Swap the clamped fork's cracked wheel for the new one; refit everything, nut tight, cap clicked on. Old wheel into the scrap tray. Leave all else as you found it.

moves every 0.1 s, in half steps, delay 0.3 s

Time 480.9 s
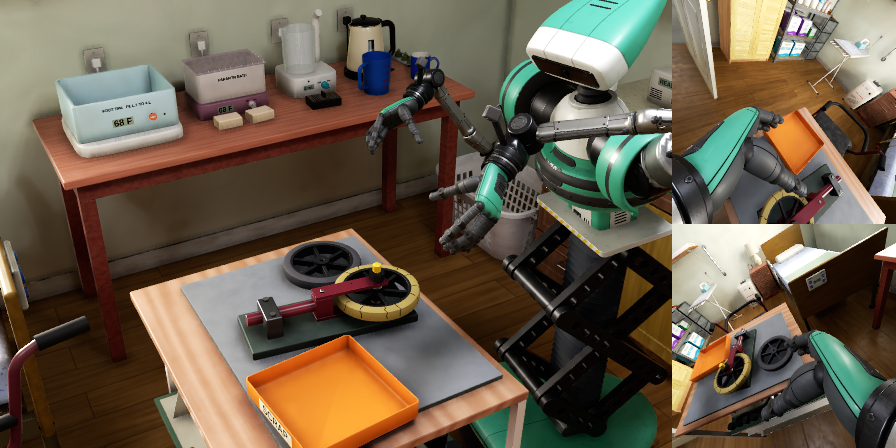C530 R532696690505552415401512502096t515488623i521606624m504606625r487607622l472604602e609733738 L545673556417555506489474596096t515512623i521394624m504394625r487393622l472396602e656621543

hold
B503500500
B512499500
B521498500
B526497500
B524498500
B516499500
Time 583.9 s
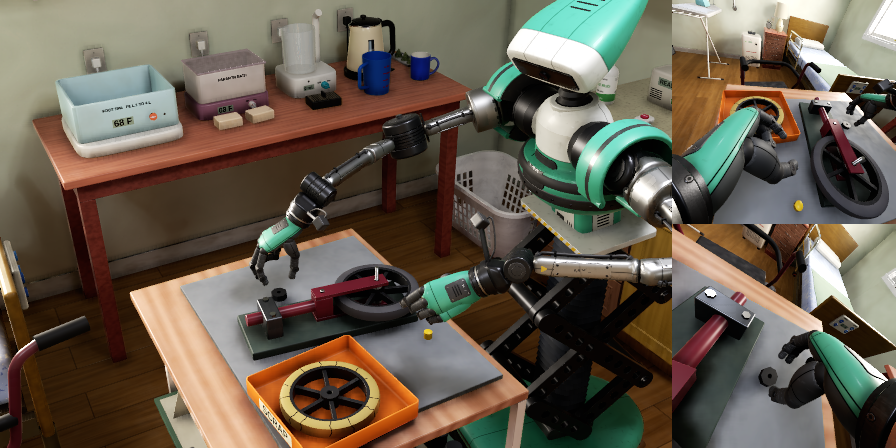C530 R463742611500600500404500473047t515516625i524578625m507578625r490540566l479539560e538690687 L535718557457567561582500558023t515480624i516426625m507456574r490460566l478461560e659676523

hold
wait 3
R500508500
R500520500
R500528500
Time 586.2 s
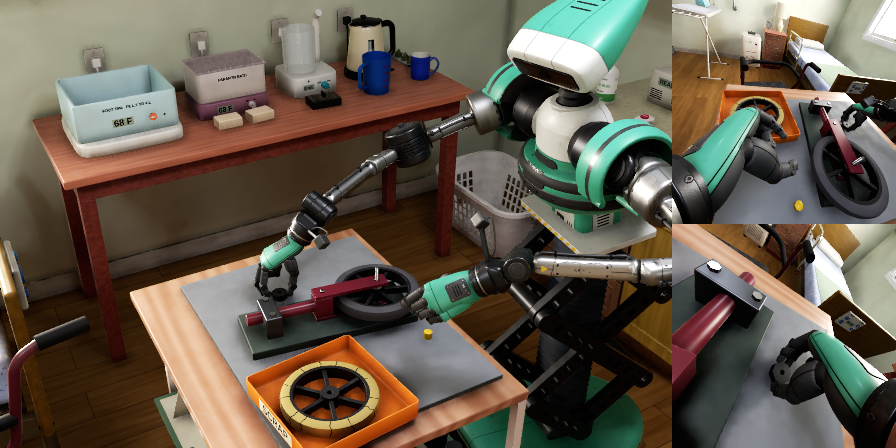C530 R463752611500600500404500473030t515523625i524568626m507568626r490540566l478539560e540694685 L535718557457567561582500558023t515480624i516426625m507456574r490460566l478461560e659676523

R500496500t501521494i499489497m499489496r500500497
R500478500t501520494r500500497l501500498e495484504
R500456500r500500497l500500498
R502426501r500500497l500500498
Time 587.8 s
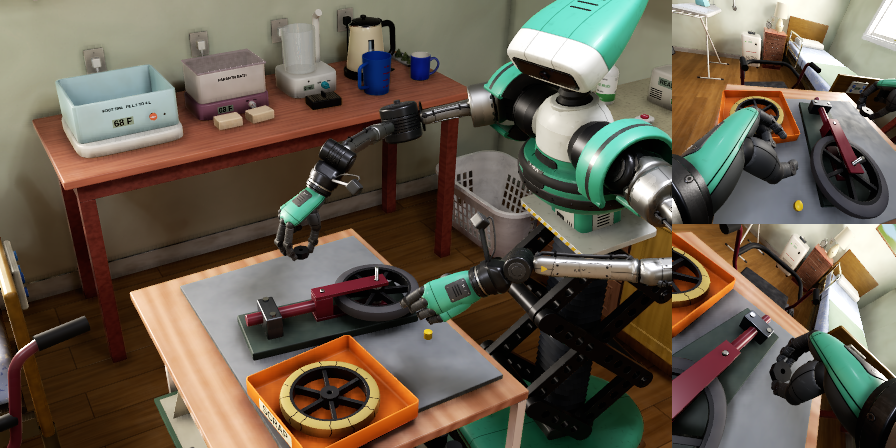C530 R479723608499600500416499445027t515526624i524569625m506569625r490542556l478542551e536685697 L535718557457567561582500558023t515480624i516426625m507456574r490460566l478461560e659676523

R568494485498462499500
R566492486500462500500e500498514
R568494485500462500500
R566494486500462500500
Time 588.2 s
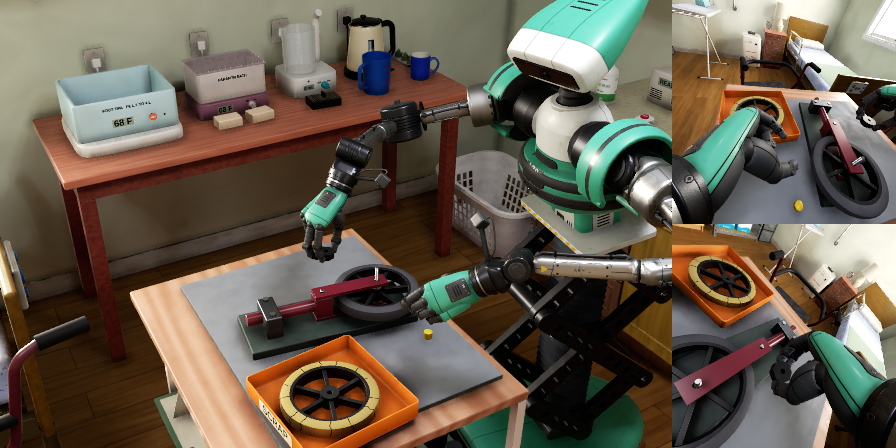C530 R493722605500600500434500425027t515526624i524569625m506569625r490543556l478542551e536687702 L535718557457567561582500558023t515480624i516426625m507456574r490460566l478461560e659676523

R566494486501462498500
R566492486501462498500
R563496484500464500500
R545504489498472499500
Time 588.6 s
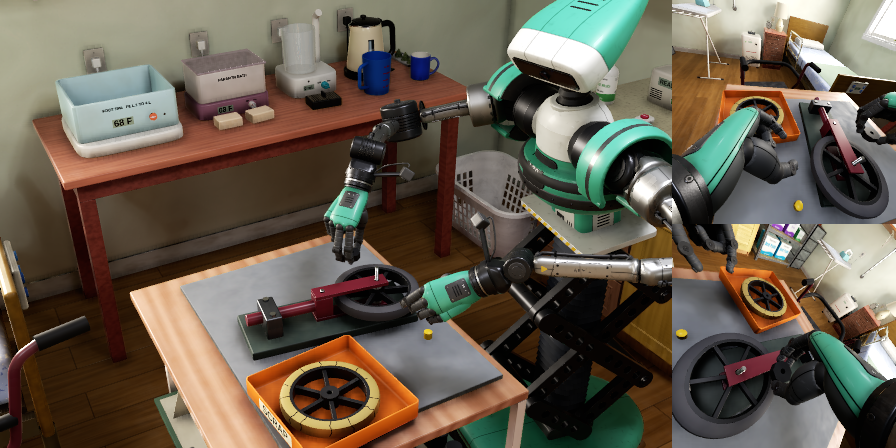C530 R507721602499600500456500410027t515526624i524569625m506569625r490543556l478542551e537687705 L535718557457567561582500558023t515480624i516426625m507456574r490460566l478461560e659676523

R528512494498484499500
hold
hold
hold
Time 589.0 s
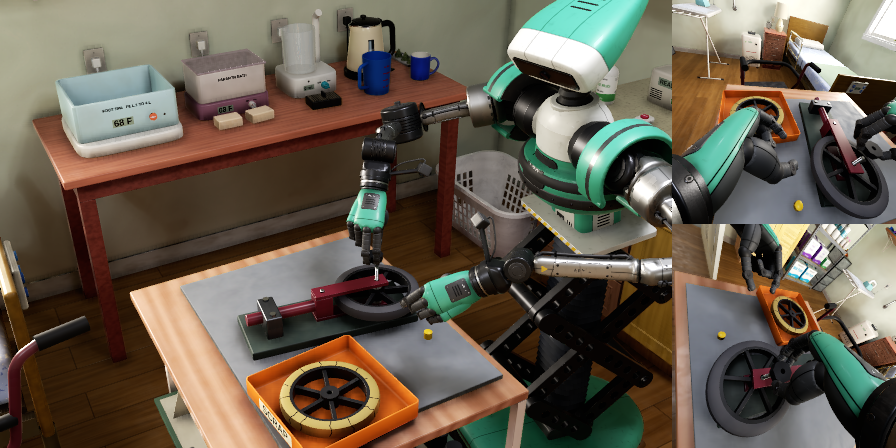C530 R518721599500600500478500402027t515526624i524569625m506569625r490543556l478542551e537689704 L535718557457567561582500558023t515480624i516426625m507456574r490460566l478461560e659676523

R500500500t500519495i498489497m501489497
hold
hold
R499506502
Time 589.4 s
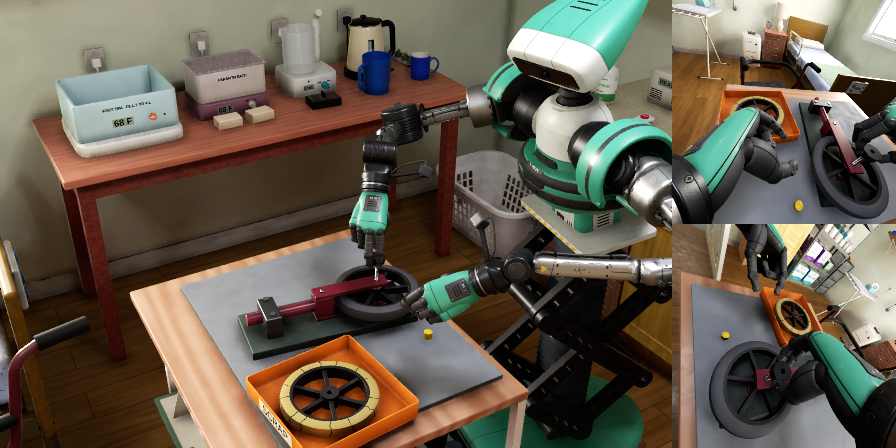C530 R519721599500600500479500402027t515526624i524569625m506569625r490543556l478542551e537689705 L535718557457567561582500558023t515480624i516426625m507456574r490460566l478461560e659676523

R499514502t502521494m499490496
R499520502
R499520502
R500518500
